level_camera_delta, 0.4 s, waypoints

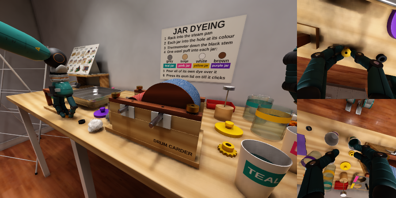R 224 34 114, -4 100 2, -98 -4 22, 36, tips 0 -27 145, 12 26 146, -12 26 147. L -362 205 436, -2 100 1, 95 2 -32, 15, tips 0 17 145, 12 -16 146, -12 -13 145. Base. Head 30 17. Camera 1084, 0 30 96, 100 0 0

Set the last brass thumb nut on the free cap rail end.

R500500500499499501499t500501499i500500500m500500500 L500465500500500500486t500486495i500513495m500508497 B499499500 E498500
